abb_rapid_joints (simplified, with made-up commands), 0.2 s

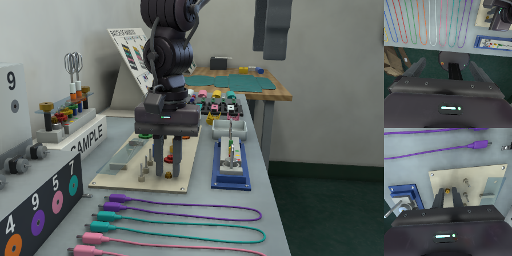R joints 84 11 -117 72 -61 2 64, 507 -50 824, 0 0 -100, 100 -1 0, 20. L joints 153 18 -147 132 -33 29 -172, 366 132 1063, 0 0 -100, 0 -100 0, 110. Torso joints 787. Base. Camera 416 529 1082, 8 -95 -29, -100 -9 2
T_ROB_R: MoveAbsJ [83.5,10.6,-116.7,72.0,-61.4,2.0,64.0], v10, fine, tool0;
T_ROB_R: g_MoveTo 19.9;
T_ROB_L: MoveAbsJ [153.5,18.2,-146.7,131.9,-33.3,29.0,-172.4], v10, fine, tool0;
T_ROB_L: g_MoveTo 110.0;
Set_torso [786.6];
Set_base [0.0,0.0,0.0];

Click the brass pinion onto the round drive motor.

T_ROB_R: MoveAbsJ [83.5,10.5,-116.7,71.9,-61.5,2.1,64.0], v10, fine, tool0;
T_ROB_R: g_MoveTo 0.0;
Set_base [-0.1,-0.1,0.0];
